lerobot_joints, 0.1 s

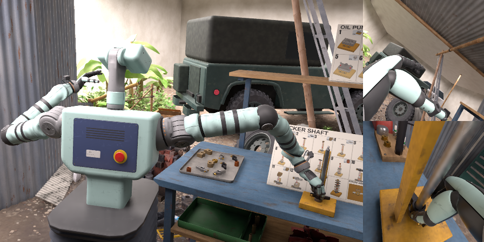R joints 57 109 -101 77 -121 74 -44, 203 -797 53, 16 -36 -92, -91 -41 0, 12, tips 13 22 104, 13 56 105, 5 38 52. L joints 24 65 12 119 108 -19 62, 483 253 430, 22 -97 15, -89 -26 -37, 81, tips 13 10 103, 18 -89 104, 3 -89 105. Torso joints 240. Base. Camera -983 -384 633, 96 13 -26, 15 -99 5
{"right_j1.pos": 57.0, "right_j2.pos": 109.4, "right_j3.pos": -101.4, "right_j4.pos": 77.0, "right_j5.pos": -121.4, "right_j6.pos": 73.8, "right_j7.pos": -43.8, "right_grip.pos": 15, "right_thumb_x.pos": 13.0, "right_thumb_y.pos": 22.0, "right_thumb_z.pos": 104.3, "right_index_x.pos": 13.1, "right_index_y.pos": 55.9, "right_index_z.pos": 105.1, "right_middle_x.pos": 5.5, "right_middle_y.pos": 38.1, "right_middle_z.pos": 52.4, "left_j1.pos": 23.9, "left_j2.pos": 65.0, "left_j3.pos": 11.7, "left_j4.pos": 119.3, "left_j5.pos": 108.3, "left_j6.pos": -19.0, "left_j7.pos": 62.4, "left_grip.pos": 100, "left_thumb_x.pos": 12.7, "left_thumb_y.pos": 10.3, "left_thumb_z.pos": 103.3, "left_index_x.pos": 17.8, "left_index_y.pos": -89.0, "left_index_z.pos": 104.3, "left_middle_x.pos": 3.4, "left_middle_y.pos": -89.5, "left_middle_z.pos": 105.3, "t1.pos": 239.6, "forward.pos": 0.0, "left.pos": 0.0, "turn_left.pos": 0.0}

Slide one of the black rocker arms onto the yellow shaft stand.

{"right_j1.pos": 57.0, "right_j2.pos": 109.3, "right_j3.pos": -101.5, "right_j4.pos": 77.0, "right_j5.pos": -121.4, "right_j6.pos": 73.7, "right_j7.pos": -43.7, "right_grip.pos": 20, "right_thumb_x.pos": 13.1, "right_thumb_y.pos": 19.6, "right_thumb_z.pos": 104.3, "right_index_x.pos": 12.7, "right_index_y.pos": 58.9, "right_index_z.pos": 105.1, "right_middle_x.pos": 5.5, "right_middle_y.pos": 38.1, "right_middle_z.pos": 52.3, "left_j1.pos": 23.9, "left_j2.pos": 65.0, "left_j3.pos": 11.7, "left_j4.pos": 119.3, "left_j5.pos": 108.3, "left_j6.pos": -19.0, "left_j7.pos": 62.4, "left_grip.pos": 100, "left_thumb_x.pos": 12.7, "left_thumb_y.pos": 10.2, "left_thumb_z.pos": 103.3, "left_index_x.pos": 17.8, "left_index_y.pos": -89.0, "left_index_z.pos": 104.3, "left_middle_x.pos": 3.4, "left_middle_y.pos": -89.4, "left_middle_z.pos": 105.3, "t1.pos": 239.5, "forward.pos": 0.0, "left.pos": 0.1, "turn_left.pos": 0.0}
